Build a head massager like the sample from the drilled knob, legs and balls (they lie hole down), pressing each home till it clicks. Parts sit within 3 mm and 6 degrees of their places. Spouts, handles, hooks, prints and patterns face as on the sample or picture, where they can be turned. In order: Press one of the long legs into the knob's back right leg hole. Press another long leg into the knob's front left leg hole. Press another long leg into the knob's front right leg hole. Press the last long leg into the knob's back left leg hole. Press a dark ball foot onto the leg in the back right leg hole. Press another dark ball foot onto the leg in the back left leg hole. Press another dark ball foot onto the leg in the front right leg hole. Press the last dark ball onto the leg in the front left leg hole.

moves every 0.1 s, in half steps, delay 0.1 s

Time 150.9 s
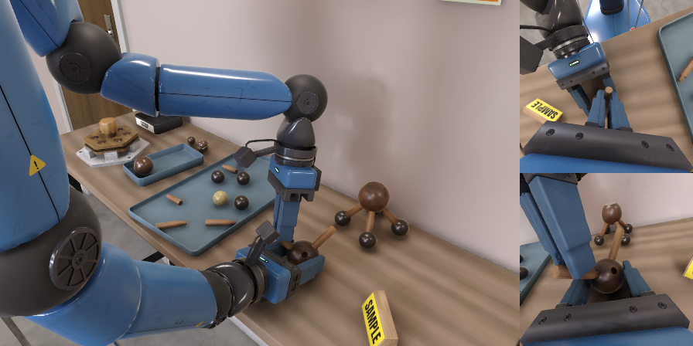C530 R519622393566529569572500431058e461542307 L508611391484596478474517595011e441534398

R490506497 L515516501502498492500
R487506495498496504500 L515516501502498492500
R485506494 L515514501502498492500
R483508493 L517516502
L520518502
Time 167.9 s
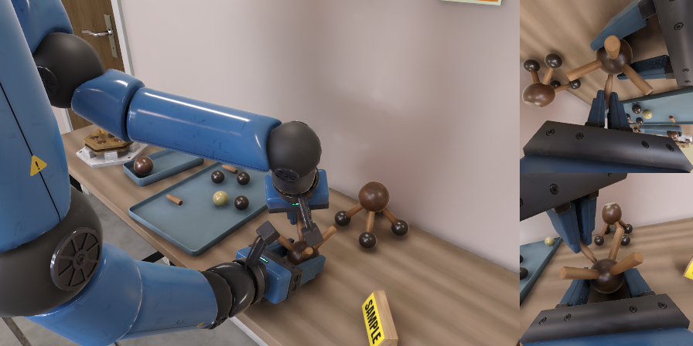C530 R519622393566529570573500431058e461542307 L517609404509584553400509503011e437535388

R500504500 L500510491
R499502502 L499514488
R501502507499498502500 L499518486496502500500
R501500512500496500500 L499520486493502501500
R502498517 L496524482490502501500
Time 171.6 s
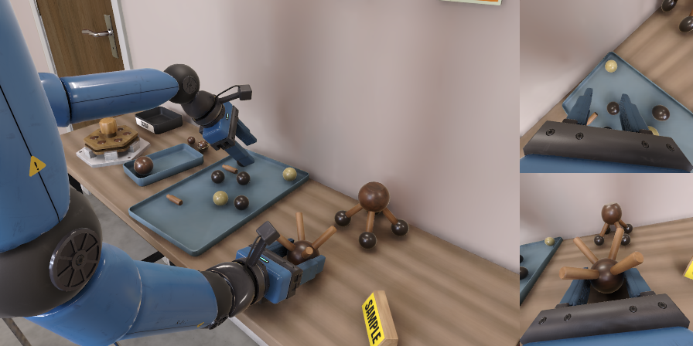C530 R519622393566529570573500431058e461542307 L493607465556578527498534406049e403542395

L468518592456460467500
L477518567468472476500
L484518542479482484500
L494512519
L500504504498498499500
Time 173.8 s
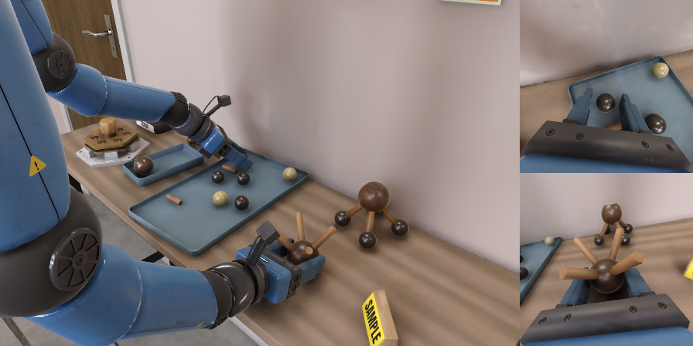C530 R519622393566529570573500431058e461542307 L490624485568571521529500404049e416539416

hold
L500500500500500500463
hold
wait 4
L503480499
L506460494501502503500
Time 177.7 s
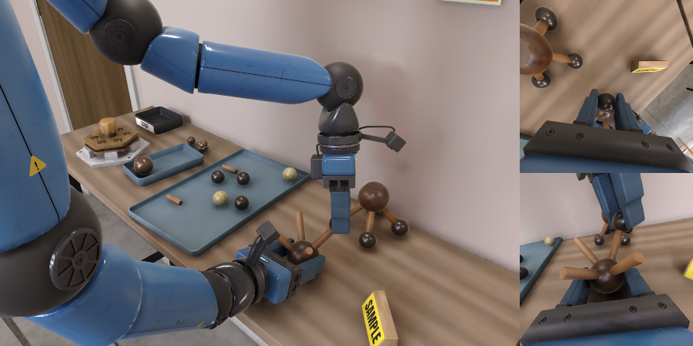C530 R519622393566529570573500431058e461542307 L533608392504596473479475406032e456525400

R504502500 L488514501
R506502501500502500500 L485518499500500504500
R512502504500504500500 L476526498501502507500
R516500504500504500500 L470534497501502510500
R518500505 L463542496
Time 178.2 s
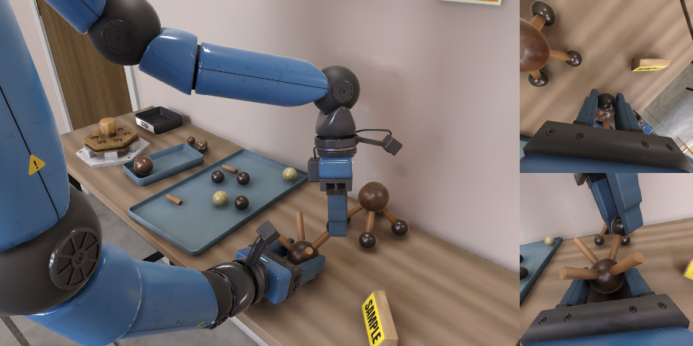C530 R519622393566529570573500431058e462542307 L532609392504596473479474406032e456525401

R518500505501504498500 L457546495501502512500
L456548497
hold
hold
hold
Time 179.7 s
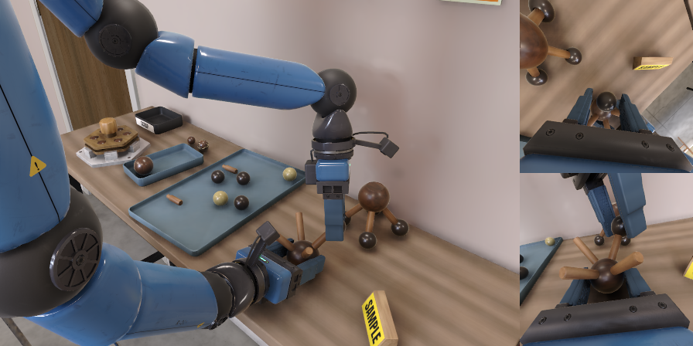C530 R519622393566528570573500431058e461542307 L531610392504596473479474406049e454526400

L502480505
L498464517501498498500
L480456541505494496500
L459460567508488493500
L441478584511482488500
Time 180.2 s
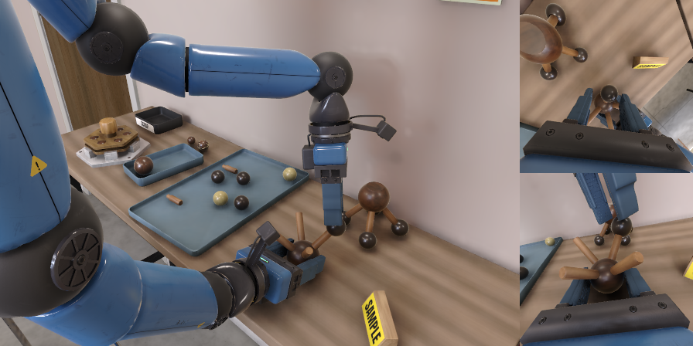C530 R519622393566529570573500431058e461542307 L530603397506597475480476405049e448530401

L428498591513480484500
L423512592513480484500
L424516593514478483500
L424518593514478483500
L423518592512478482500
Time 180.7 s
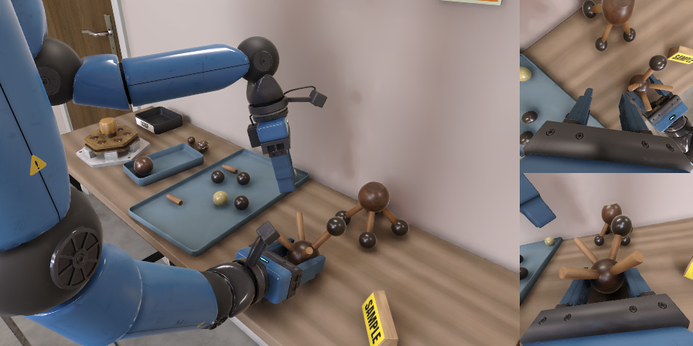C530 R519622393566528570573500431058e461542307 L510601421523597489497489401049e421540401

L423516592510478481500
L423516592510480481500
L424516593510480481500
L425518591510480481500
L428518586509480480500
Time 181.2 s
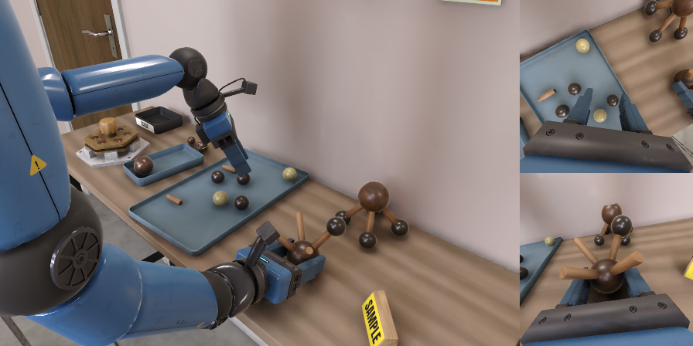C530 R519622393566528570573500431058e461542307 L489606447542591504515498401049e402542394

L436520577508482481500
L453522557505488487500
L471522537502492492500
L487514520502496496500
hold
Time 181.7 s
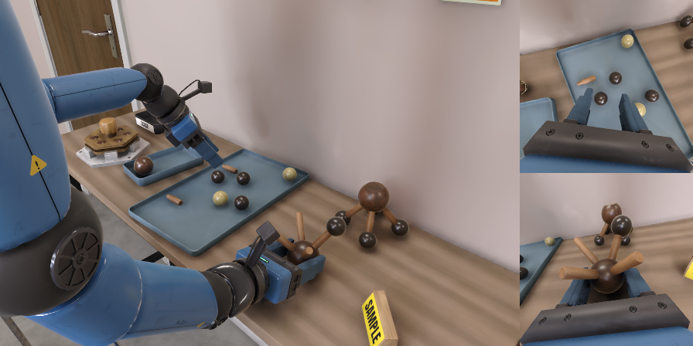C530 R519622393566528570573500431058e461542307 L473611464553583515528499404049e400542390

hold
hold
hold
L504516502
L508532502
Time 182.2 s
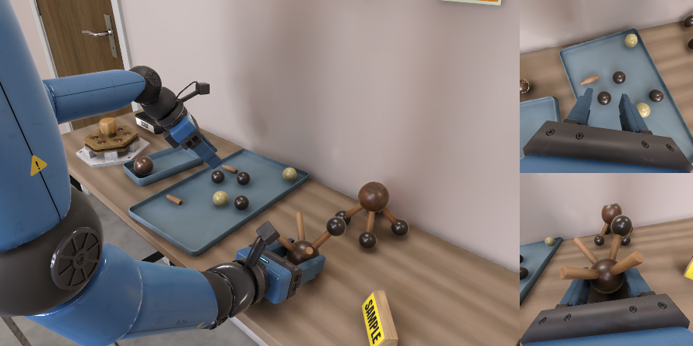C530 R519622393566528570573500431058e461542307 L473612465553583516529500404049e400542391

L508540502
L508540502500498500500
L508534502
L505528503
L504520502
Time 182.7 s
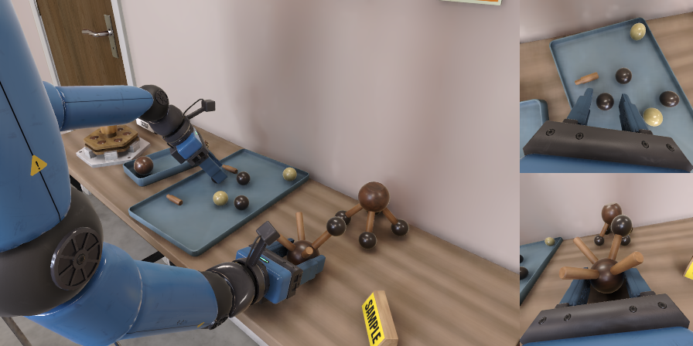C530 R519622393566528570573500431058e461542307 L475622466553583516530500404049e403542395

L504514502
hold
L500502500
L500500500500500500460
L500500500500500500460
L500500500500500500460
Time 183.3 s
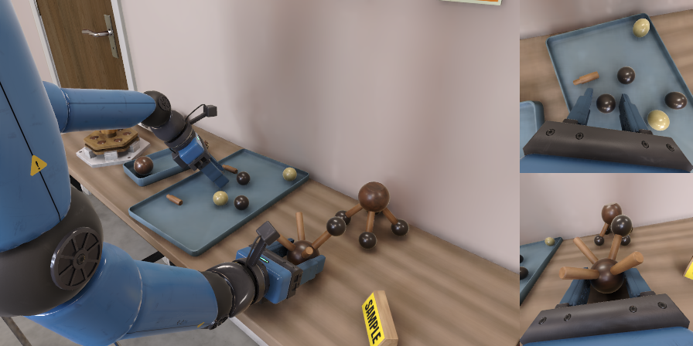C530 R519622393566528570573500431058e461542307 L476625466553583516530500404049e404542396

L500500500500500500460
L500500500500500500468
hold
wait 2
L501482498
L505462496498502499500
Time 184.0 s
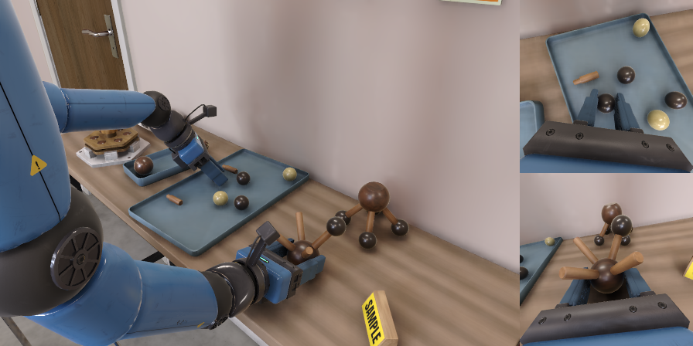C530 R519622393566528570573500431058e461542307 L476625466553583516530500404031e404542396

L519446478492504498500
L535440457483504498500
L551452435475506496500
L564468419469510494500
L570478413467510494500
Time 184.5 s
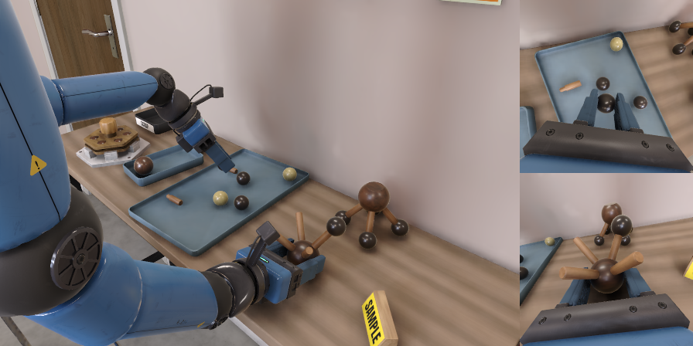C530 R519622393566528570573500431058e461542307 L483612457555583505526488404031e402542393

L571482411465510493500
L571482411465512493500
L571482411464512494500
L571480411464510494500
L569480410465510493500
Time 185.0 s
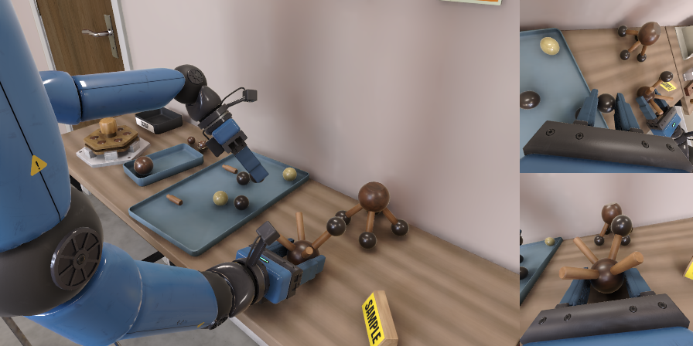C530 R519622393566529570573500431058e461542307 L502606432559577474516458411031e407542399

L563486413468508492500
L555494423472506494500
L539504441480506496500
L522510460488504496500
L510508481
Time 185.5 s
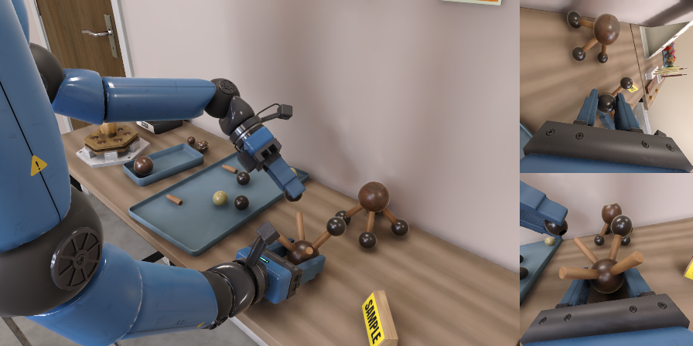C530 R519622393566529570573500431058e461542307 L518603411560563450506435425031e417541403

hold
hold
hold
L499502497
L500504496
L500506496
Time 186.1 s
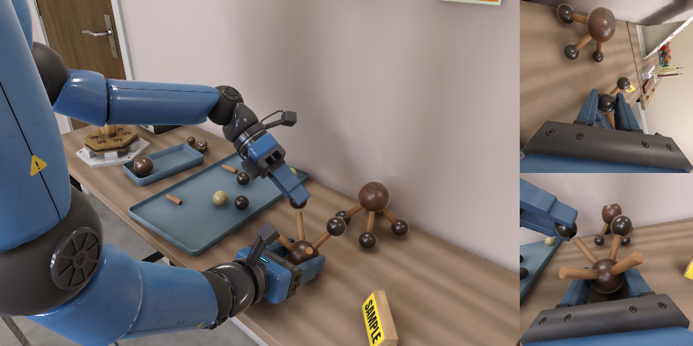C530 R519622393566528570573500431058e461542307 L519605408560561449505433426031e417541403

L500506496
L499508493
L500510491
L500510491
R499502502 L500512491
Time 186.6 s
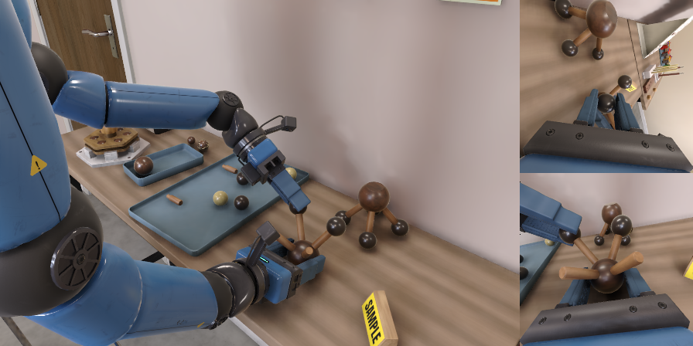C530 R519622393566528570573500431058e461542307 L519607406560561449505433426031e417541402

R500502504 L499514488499502502500
R501500510500498500500 L496516486500502504500
R501498514 L494522481500502504500
R503498520502496501500 L493530476499504506500
R502496522 L493534471
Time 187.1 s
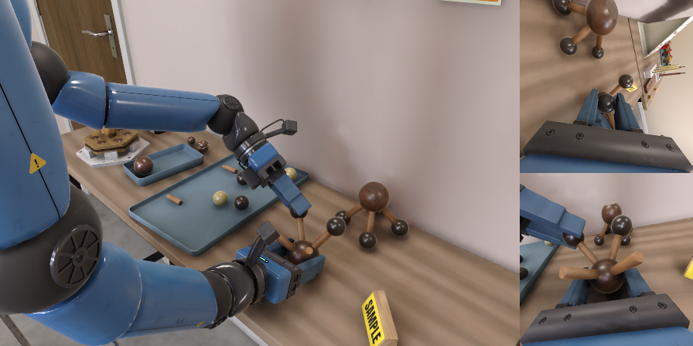C530 R519622393566529570573500431058e462542308 L519608405560561449505433426031e418540402

R503496524 L493538467
hold
hold
hold
R502498517 L494526478497504505500
R501500510500496500500 L495516488498502504500
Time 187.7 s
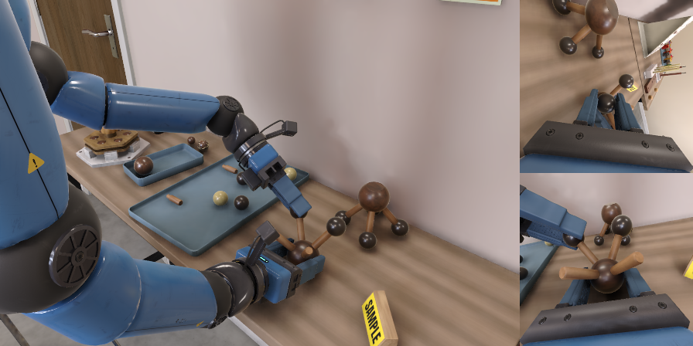C530 R519622393566529569572500431058e462542308 L519608404560562449505434425032e418541402

R500502504499498502500 L498508495499500502500
R500504500499500502500 L501502498499500502517
R499504497
L500500500
hold
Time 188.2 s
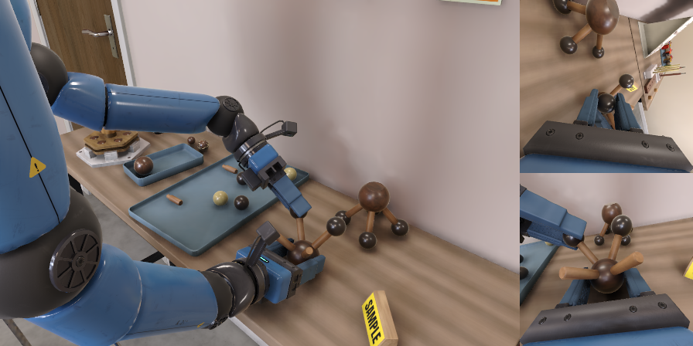C530 R519622393566529570573500431058e461542307 L519608405560562449506433426031e418541402

hold
hold
L501498503
L500486513
L497472530501500498500
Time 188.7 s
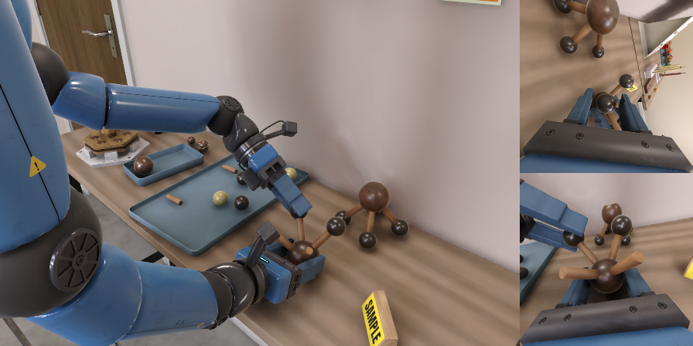C530 R519622393566529570573500431058e461542307 L519608405560562449506433426048e418541402

L489468546505500498500
L481472560513498498500
L470484572522498496500
L457498584531496494500
L446512596538496493500
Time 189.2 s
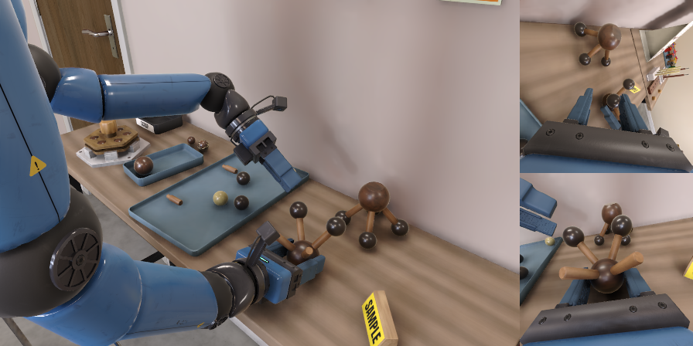C530 R519622393566529570573500431058e461542307 L514601419562565456505441420048e414541402

L438520603543496492500
L436522606545494493500
L436522606547494493500
L438524601544494494500
L445524589541494495500
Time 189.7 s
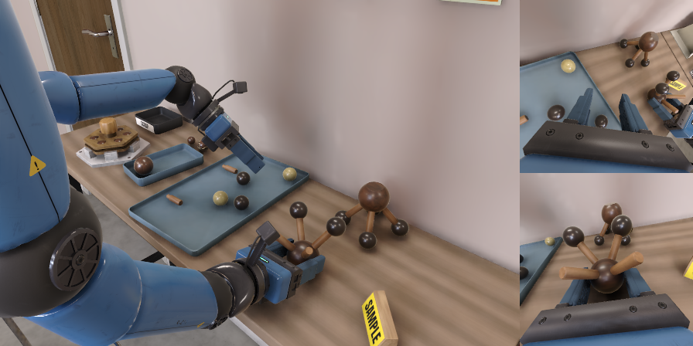C530 R519622393566529570573500431058e461542307 L497605447568572487506476403048e405542398

L460526565531496497500
L475526541519498499500
L489516521509498500500
hold
hold
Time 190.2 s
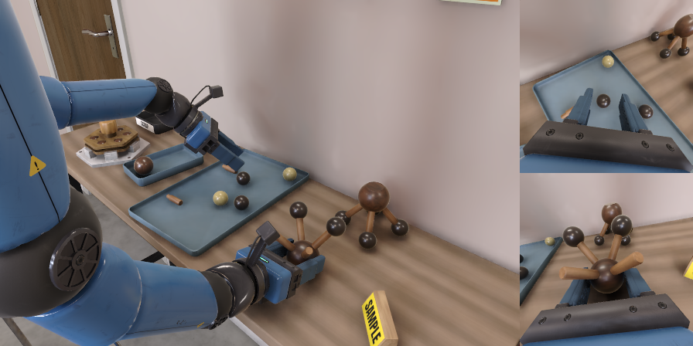C530 R519622393566529570573500431058e461542307 L487611463570571506509500400048e404542397

hold
hold
L504514500
L509530500
L512538502
L512538499500502500500
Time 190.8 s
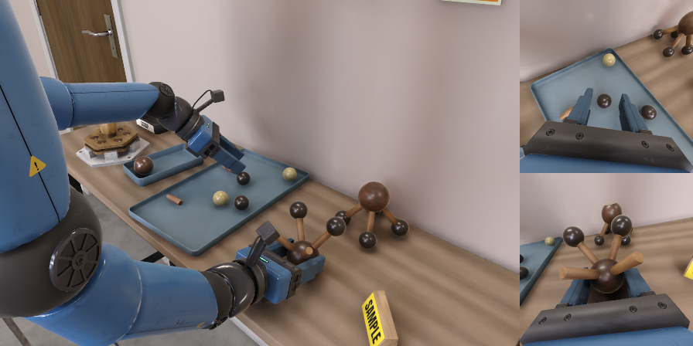C530 R519622393566529570573500431058e461542307 L488615463570571506509500400048e405542398

L509534500
L506528501
L506518501
L504512500
hold
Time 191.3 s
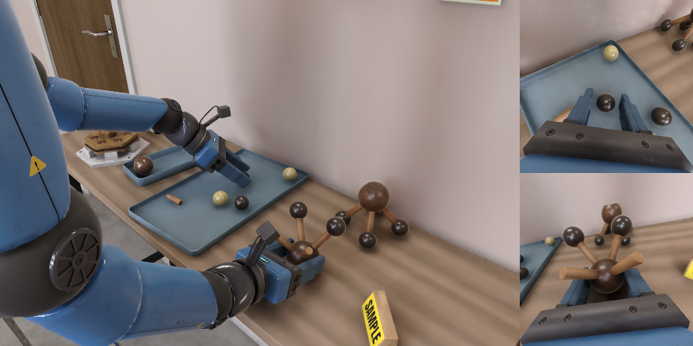C530 R519622393566529570573500431058e461542307 L491623463570571506508500400048e409542403

hold
L500500500500500500460
L500500500500500500460
L500500500500500500460
hold
L500500500500500500460
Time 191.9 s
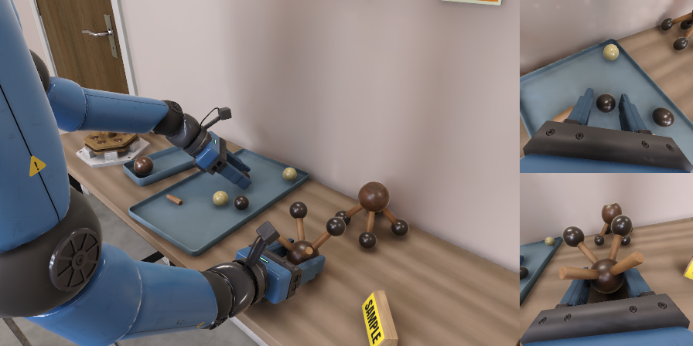C530 R519622393566529570573500431058e461542307 L491624463570571506508500400040e409541404

hold
hold
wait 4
L500480500
L502456496502502501500
L508434477508508507500
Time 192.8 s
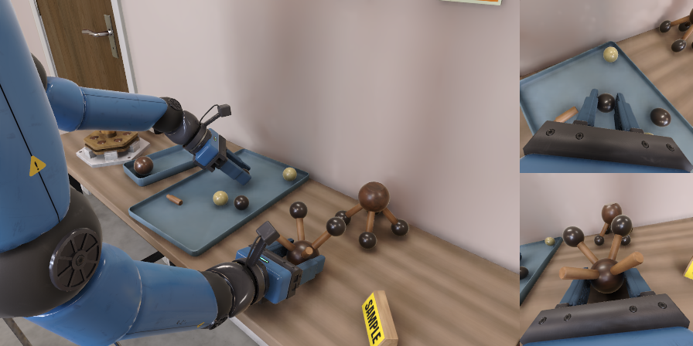C530 R519622393566529570573500431058e461542307 L491621463570571506508500400032e409542403

L515420456514516512500
L520420434521528520500
L528430415526538528500
L531448401528546533500
L533464393527552535500
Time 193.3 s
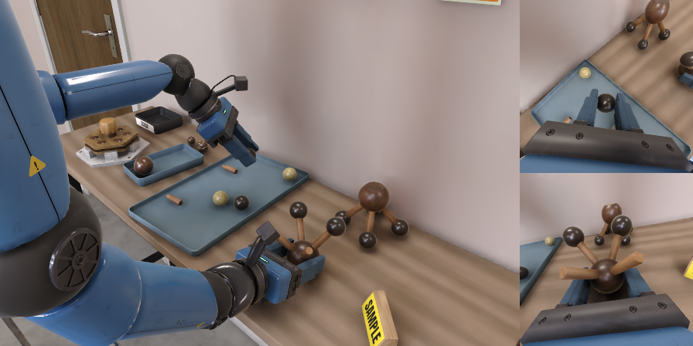C530 R519622393566529570573500431058e461542307 L496601446557582505482518403032e401542394

L536476388524556536500
L535482385522558535500
L535486385518560535500
L535490385512562536500
L533494384508564536500
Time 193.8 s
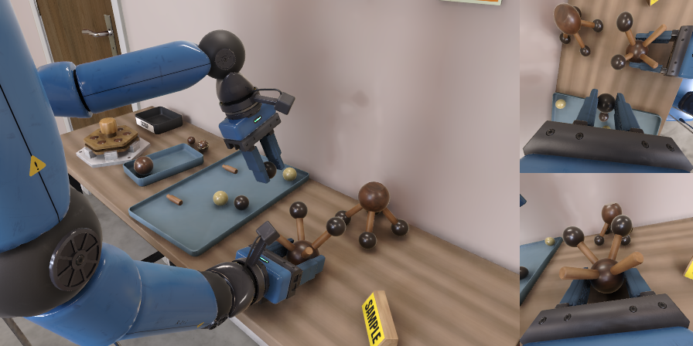C530 R519622393566529570573500431058e461542307 L506595415528596501429522433032e409542397

L533498384506564535500
L533506384502566535500
L534516387495564534500
L533528397493560530500
L527538412492554527500
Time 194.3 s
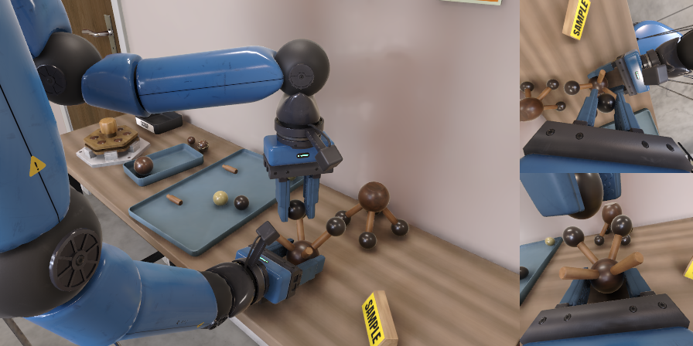C530 R519622393566529570573500431058e461542307 L515597384495600497401494487032e435536393

L518540446492536519500
L510536478493520508500
L503522495496508503500
hold
hold
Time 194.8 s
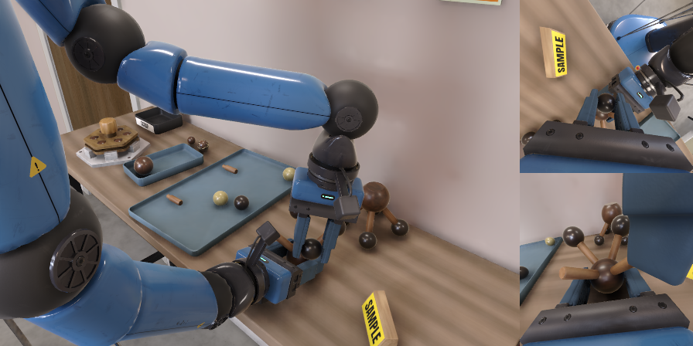C530 R519622393566529570573500432058e461542307 L518605374482598496402482512032e453527388

hold
L501504503
L502508505
L501508507
L501506507
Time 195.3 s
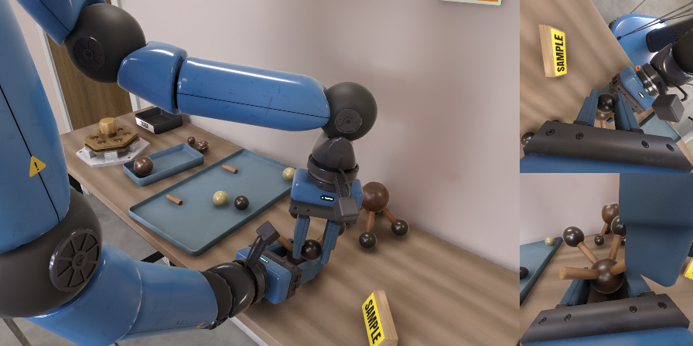C530 R519622393566529570573500431058e461542307 L518606374482598495402482512032e453527388

L501506507
L501508507
L500510509
R500504496 L497512510
R499506493497502501500 L496512512502500501500
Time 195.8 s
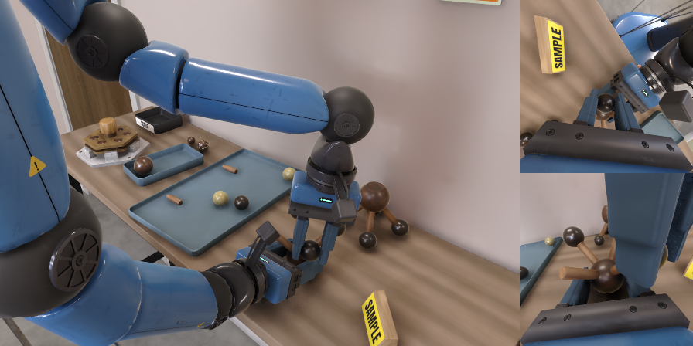C530 R519622393566529570573500431058e461542307 L518609377482598495402483512032e453527389

R498508487 L492516514504500502500
R499510481496502503500 L490522518
R499510477495504502500 L488528523505500503500
R497510476 L487532527
L487536529
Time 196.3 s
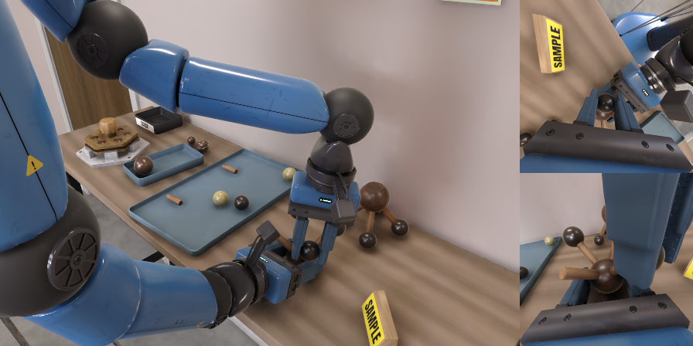C530 R519622393566529570573500431058e461542307 L518609377481598495402482512032e454526389

R498512474
hold
hold
R499510481497504501500 L492522519
R499508488497502501500 L495514513504500500500
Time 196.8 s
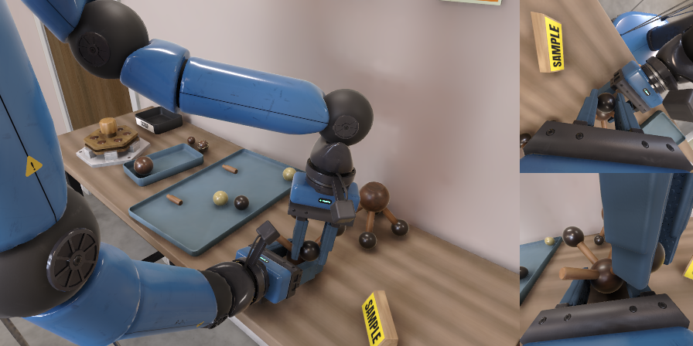C530 R519622393566529570573500431058e461542307 L518609377481598495402482512032e454526389

R499506493 L498508508500500500500
R501504498499500502500 L500504504500500500517
R500504500 L501502503
hold
hold
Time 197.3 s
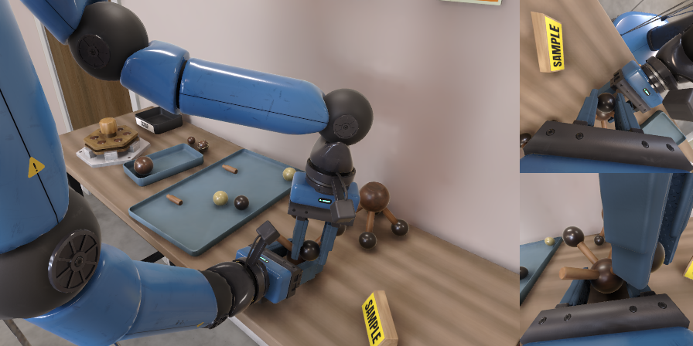C530 R519622393566529570573500431058e461542307 L518609377482598495402482512032e454527389

hold
hold
L500496500500498500500
L501480503
L501462510501494498500
